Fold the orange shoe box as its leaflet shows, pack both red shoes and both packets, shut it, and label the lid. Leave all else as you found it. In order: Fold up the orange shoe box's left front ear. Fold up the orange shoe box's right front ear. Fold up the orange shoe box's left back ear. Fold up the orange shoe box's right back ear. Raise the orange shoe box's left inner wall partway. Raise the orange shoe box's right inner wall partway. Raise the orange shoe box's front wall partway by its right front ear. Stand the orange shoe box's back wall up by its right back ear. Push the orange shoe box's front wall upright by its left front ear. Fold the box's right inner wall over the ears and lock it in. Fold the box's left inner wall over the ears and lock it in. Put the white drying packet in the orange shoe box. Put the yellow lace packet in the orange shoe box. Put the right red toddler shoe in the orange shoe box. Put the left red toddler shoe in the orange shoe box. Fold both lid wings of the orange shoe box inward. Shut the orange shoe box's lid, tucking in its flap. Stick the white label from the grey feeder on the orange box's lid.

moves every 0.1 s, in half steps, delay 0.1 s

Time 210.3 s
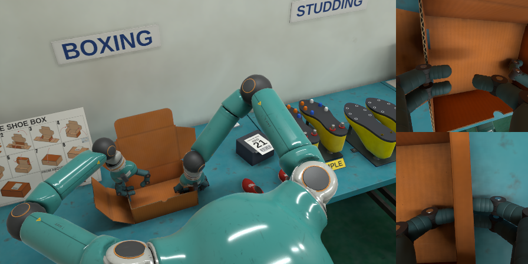C537 R482739475490595531595500532017t500484627i512518629m488517629e540631468 L435723460527595518590468530024t500521629i512480631m488479632e387668382

Rm500501501 Li500500499m500500499
R500500500t500498501i500501501 Lm500500499
Li500499500
hold
hold
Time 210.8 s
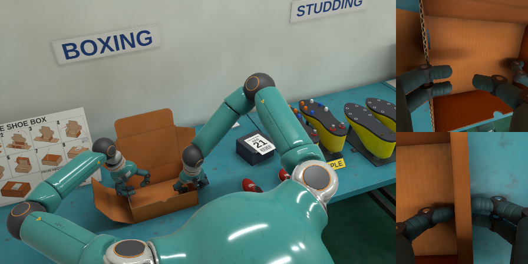C537 R482739474490594531595500532020t500481629i512518630m488518630e540631468 L435723460527595518590468530024t500521630i512480630m488480630e388668382

R502464501483500492500
R503426500467500487500
R499408502467502484500
R497416500473502479500t500505500i500496500m500496500
R483448499485500478500i500495500
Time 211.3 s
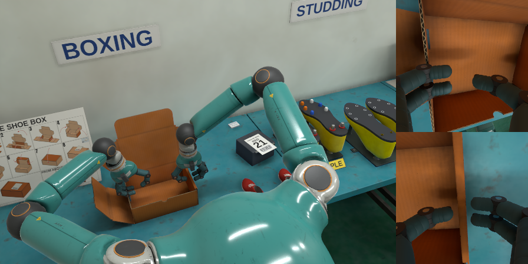C537 R483722474502599510595495532019t500481629i512518630m488518630e545626467 L435723460527595518590468530024t500521630i512480631m488480630e388668382

R473482499499500479500t500505500i500495500m500495500
R478506498504502483500t500503500i500495500m500495500
R490514503504502488500t500503500i500495500m500495500 Lm500499501
R502518504t500503500i500495500m500495500
R505518504t500503500i500495500m500495500
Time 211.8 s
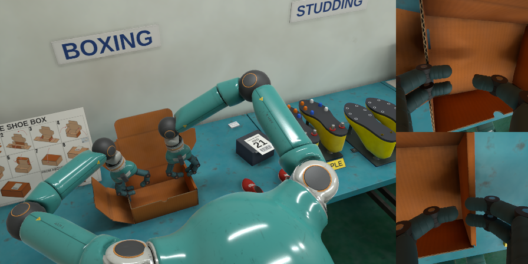C537 R479721474515598511593482531004t500488629i512509631m488509630e535628465 L435723460527595518590468530024t500521630i512480631m488480631e388668382

R506518502t500504500i500495500m500495500
R503516502t500504500i500495500m500495500 Lm500499500
R502518501t500504500
R502522501t500502500i500501501m500501502
Rt500503498i500498500m500499501
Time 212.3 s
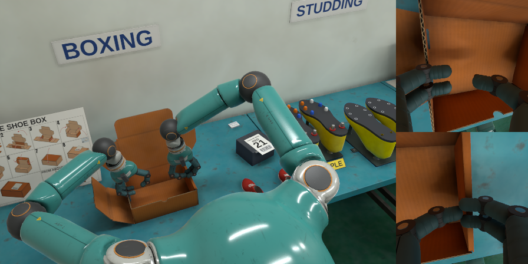C537 R480722474515598511593482531000t500493629i512504629m488505628e535628466 L435723460527595518590468530024t500521630i512480631m488480630e388668382

Rt500508494i500494497m500494499
Rt500513490i500489495m500490497
R497520500m500491497
Rt500506496i500494498m500494500 Lm500499501
Rt500501499i500498500m500497502
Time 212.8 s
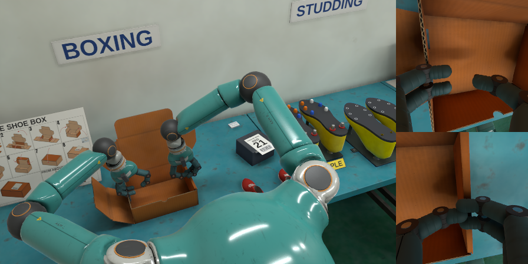C537 R480723475515598511593482531000t500497626i512501627m488503625e535629466 L435723460527595518590468530024t500521630i512480631m488480630e388668382

Rt500506496i500494498m500494500
Rt500511492i500490495m500491497
R496512499 L498498499500500500500i500500501
R481490495501498511500t500510493i500491496 L489466491497498510500i500501500
R460470489503498522500t500510493i500491496 L477432481494498521500
R437482483503498525500m500491496 L460426473492498532500
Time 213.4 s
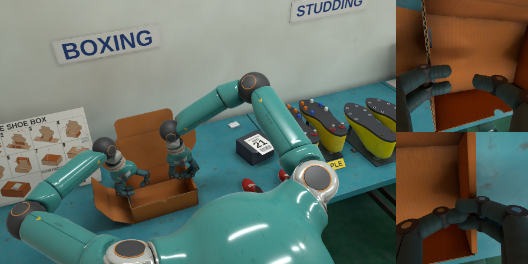C537 R477722474510599512594487532000t500498626i512500627m488501626e537627465 L433718458522596516591474531024t500521630i512480631m488479631e387663382

R426522477501498521500t500507495i500495497m500495498 L442450464491496537500m500501500
R443566485500500513500t500503498i500499499m500499500e454542499 L416474464494496523500
R470588496499500507500t500499500i500502501m500501502e465548503 L401490464498500509500i500499500m500501499
R490586500t500497501i500503502m500503503e475548506 L393500461501502498500
R497564500m500503502e480536502 L392502462504500495500
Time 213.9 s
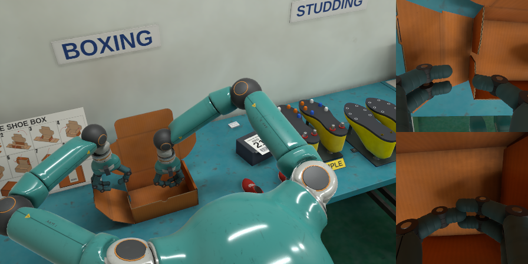C537 R463734471497599512595499532000t500495628i512502629m488502628e527637465 L412709448503599512594493533024t500521629i512480631m488480631e382656370

R501548498i500502501e486528502 L393508461503500493500
R500534500 L398520464505502491500
R502520501 L414552470507502485500
Rt500503499i500498499m500499501 L436572477508502481500
Rt500509495i500493496m500494499 L465556490504502485500
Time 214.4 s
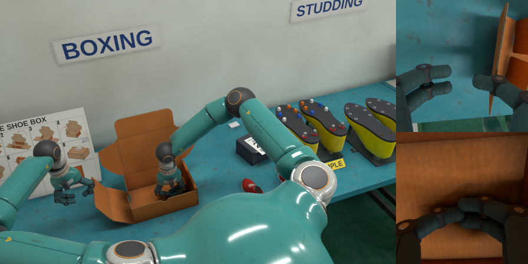C537 R463742471496599512595500533000t500494628i512504630m488504627e526641466 L387716439513598517593482532024t500521629i512480631m488480630e378659354

Rt500514490i500488492m500489495 L487520497
hold
hold
Rt500511493i500490494m500491497
L499502502
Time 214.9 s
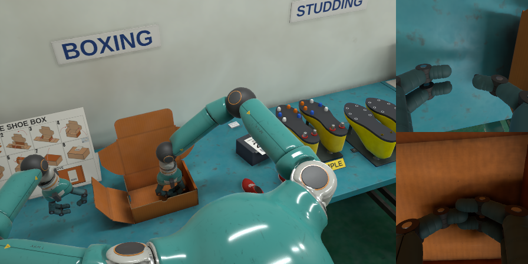C537 R464743471496599512595499533000t500498626i512501628m488501626e526641466 L384720438517597518592478531024t500521629i512480631m488480630e378660353

L503508502499500502500
Rt500508494i500492495m500493498 L507522503498500506500
Rt500506495i500494496m500495499 L513522506498500506500t500508500i500492499m500491500
Rt500507495i500493496m500494499 L518506509t500513501i500488500m500487501
Rt500509494i500492495m500492498 L535484517503500493500t500511501
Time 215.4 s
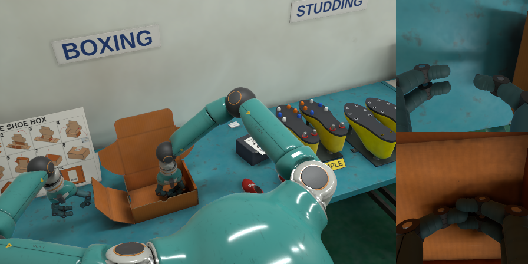C537 R464743471496599512595499533000t500498626i512501629m488501626e526641466 L388723439515597517593480531041t500530630i512472631m488472631e378661355

Rt500510493i500491494 L561464526508502481500e503490510
Rt500509494i500492495 L580460531509502476500t500502500
Rt500508495m500493499 L586466533509502476500
R498508499t500507495i500493496m500494499 L585480532504502485500
L583484531498502499500
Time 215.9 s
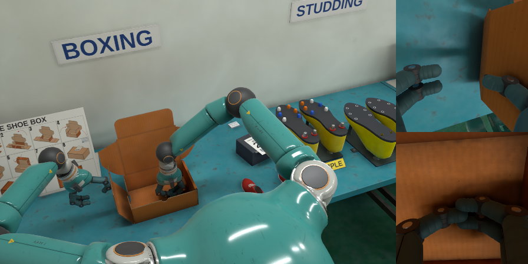C537 R464743471496599512595499532000t500498627i512501629m488501626e526641466 L410715448531592523589464528048t500533630i512468631m488468631e379661360

L579492530498500509500
L579504530496498512500
L567514522494498513500t500503504i500497504m500497504
Rt500507495 L546516516496498512500
L528520510496498512500t500503503
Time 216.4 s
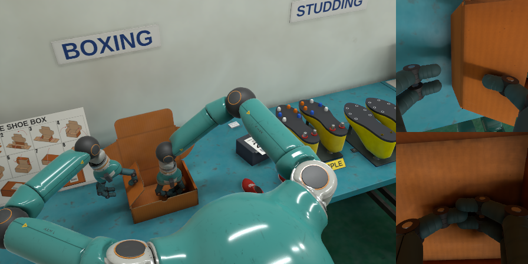C537 R463743471496599512595499533000t500498627i512501629m488501626e526641466 L426716453521596520592474530052t500535633i512465634m488465634e383662374

L522526507494498513500t500503501
L521532506496498515500
L517538504497500513500
L507542501496500512500t500500499i500501500
L498542499494498511500t500495498i500503499m500503499
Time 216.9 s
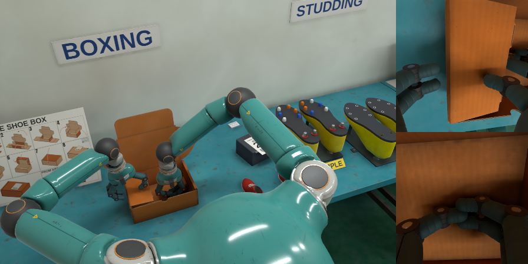C537 R463743471496599512595500532000t500498627i512501629m488501626e526641466 L430725455508598516594487532053t500535632i512465635m488465635e387664381

L495536496491498508500t500490496i500507498m500507498
L498524496486500504500i500507498m500507498
L500522497488500506500t500498500i500502500m500502500
L500532500495500509500t500502502i500498501m500498501e511502519
L502540501500500510500t500496499i500504497m500504496
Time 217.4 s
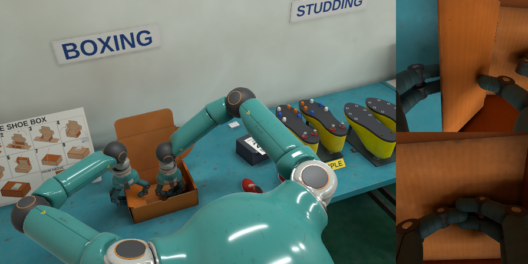C537 R463743471496599512595500533000t500498627i512501629m488501626e526641466 L430732454503600508594495534042t500529630i512470634m488470634e390666386

L499542502501498511500
L497536500503498510500
L494526498502500507500m500502499
L493516497502500504500t500498500i500502499
L491510498505500504500m500501500
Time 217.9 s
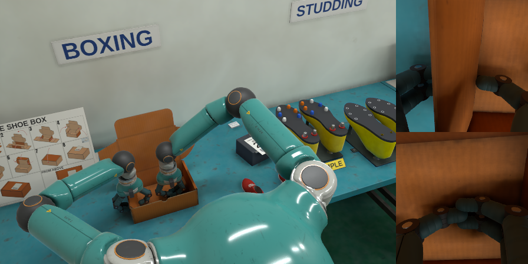C537 R463743471496599512595500533000t500498627i512501629m488501626e526641466 L429740453495599510594501534033t500525628i512475630m488475630e390669387

L491504498506500502500t500498500m500501500
L491502498507500501500t500497500i500502500m500502500
L491500498507500501500i500502500m500502500
Ri500494496 L491500498507500501500t500496499i500503500m500503500
L491498498507500501500t500494498i500503499m500503499
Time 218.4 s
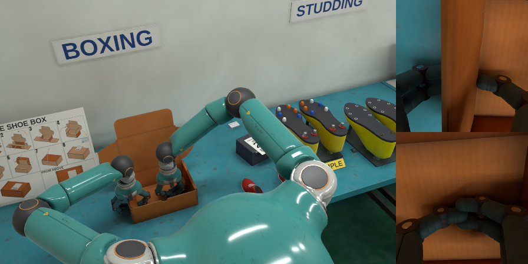C537 R463743471496599512595500532000t500498627i512501629m488500626e526641466 L428740453494598517594500534030t500525629i512478629m488477630e389669384

L488498498506500502500t500493498i500503499m500503499
Rm500496499 L488498498506500502500t500492497i500503499m500503499
L491498498506500502500t500492497i500503499m500503499
Li500504499m500504499
L497498500t500492496i500505499m500504499
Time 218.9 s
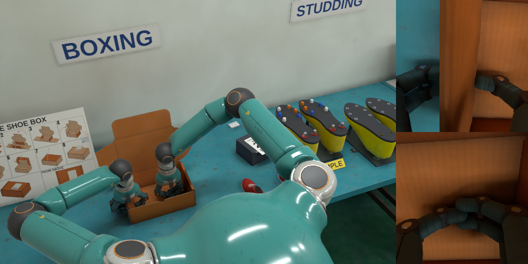C537 R463743471496599512595500532000t500497627i512501629m488499626e525641466 L426740453492598520594500534025t500522629i512480629m488480629e387669382

Lt500491496i500505499m500505499
Lt500490495i500505499m500505499
Rm500496499 Lt500489495i500506499m500506499
Lt500489494i500507498
Lt500488494i500507498m500507498
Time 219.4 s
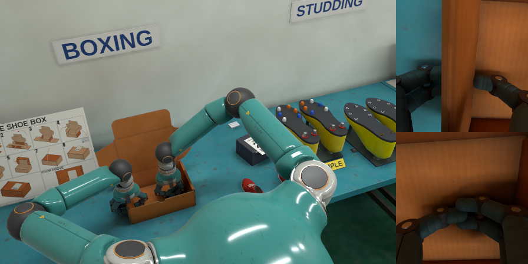C537 R463743471496599512595500532000t500497627i512501629m488500626e525641466 L426740453492598520594500534021t500520630i512482629m488482629e387669382

Lt500492495i500505498m500505498
L502498501t500498499i500501500m500501500
L503498502t500496498m500501501
L502498501t500489493i500506498m500506498
L497500500t500482489i500512495m500512495
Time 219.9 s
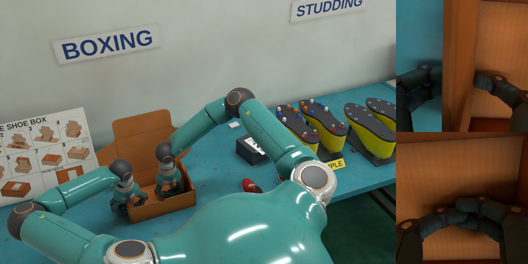C537 R463743471496599512595500532000t500497627i512501629m488500626e526641466 L426740453492598520594500534022t500520631i512481630m488481630e387669382

L494502498t500481488i500514494m500513494
Rt500508495i500493496m500495499 L494502498t500482488m500512495
L494500498t500483488i500511496m500511496
L494498498t500482488
Ri500494496m500496499 L494498498t500482487i500510497m500510497
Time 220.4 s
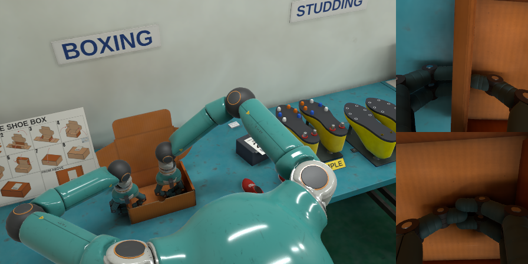C537 R463743471496599512595500532000t500498627i512501629m488500626e526641466 L425740452492598520594500534012t500516631i512487627m488487627e387669381

Rt500507495 L493498499
L493498499
hold
Rt500508495i500493496m500495499
Rt500509495
Lt500487491i500506498m500506498
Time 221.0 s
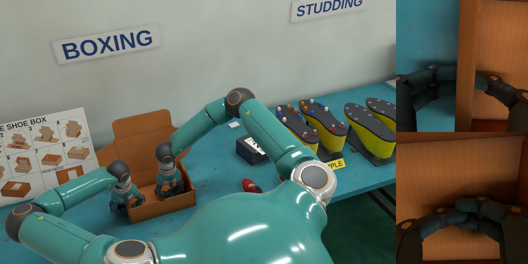C537 R463743471496599512595500532000t500497627i512501629m488499626e525641466 L424740452492598520594501534010t500516631i512489628m488489628e387669381

Rt500507495i500494496m500496499 L496500499t500496498i500502500m500502500
Rt500506496i500495497m500497500 Lt500494497i500500502m500500502
Rt500507496 L494500498t500487492i500505499m500505499
Rt500508495i500494496m500496499 L496500499t500480486i500510495m500510495
L496500499t500480485i500511494m500511494
L497496500t500481486i500512494m500512494
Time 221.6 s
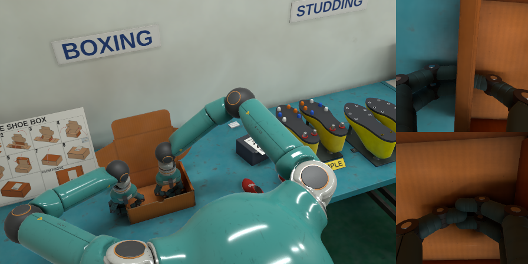C537 R463743471496599512595500532000t500497627i512501629m488499626e525641466 L424740452492598521594500534007t500514631i512489628m488489628e386669380

L500494500
hold
hold
L502498501503500500500
L500506503513500503500t500485489i500508496m500508496
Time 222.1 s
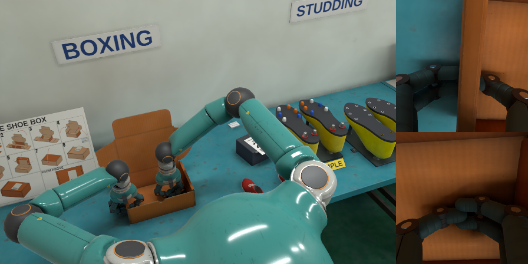C537 R463743471496599512595500532000t500497627i512501629m488499626e525641466 L424740452492597521594501534006t500513631i512490628m488490628e386669380

L500516503523502506500t500487490i500506497m500506497
L500518503521500506500t500489492i500505498m500505499
L502520501512500504500t500492495i500504499m500504500
L500522500506500505500t500498499i500502500m500502500
L497524500505498507500t500502501i500499500m500499500
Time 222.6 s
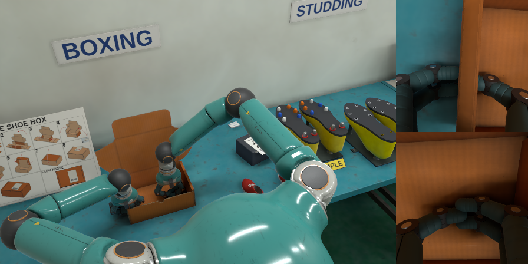C537 R463743471496599512595500532000t500497627i512501629m488499626e525641466 L423741453488593534594501533005t500512630i512490628m488490627e385670377

L496526505513496510500t500503500i500498500m500498500
L495526509523498513500t500504500i500497500m500497501
L498526506520498511500
L498528499
Li500499501m500499501
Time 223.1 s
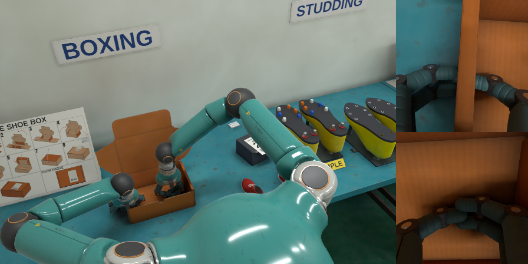C537 R463743471496599512595500532000t500497627i512501629m488499626e525641466 L423740455483589542594502534012t500517631i512487628m488487628e385671376

Lt500500499i500499502m500499502
Lt500503499i500495502m500495502
L500528497505500504500i500495501
L501526496503500502500m500496501
L499512494490500497500
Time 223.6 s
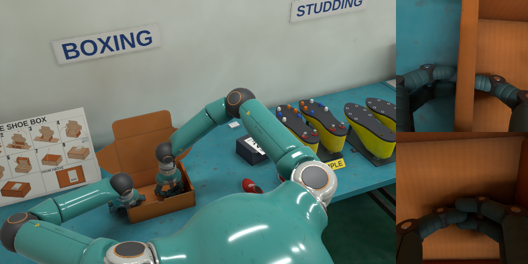C537 R463743471496599512595500532000t500497627i512501629m488499626e525641466 L423740454485591540594501534020t500519630i512482630m488482630e385671376

L499496492476500491500
L501490496484500495500
hold
L501500498500500500500
L500502500
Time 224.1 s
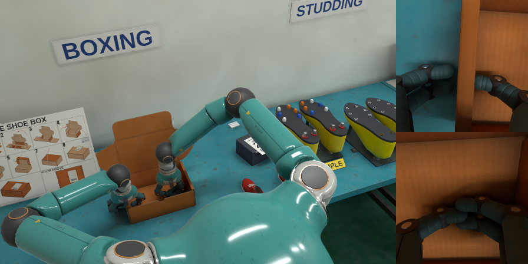C537 R463743471496599512595500532000t500497627i512501629m488499626e526641466 L423739453489595530594500533021t500520630i512482630m488482630e385669378

hold
L499504502502500501500t500499500
L497510500505498507500t500497499i500501500m500501500
L494518498507496513500t500498500i500502500
L493522499509496515500t500498499i500501500e504508508
